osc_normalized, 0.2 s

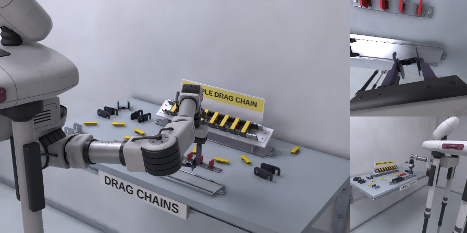R 682 -122 932, 0 0 -100, 53 -85 0, 53. Base. Camera -379 -1183 1674, 64 68 -37, 74 -67 4

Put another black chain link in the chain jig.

[-0.037, 0.206, -0.001, 0.000, -0.004, 0.518, 0.23, 0.000, 0.000, 0.000]
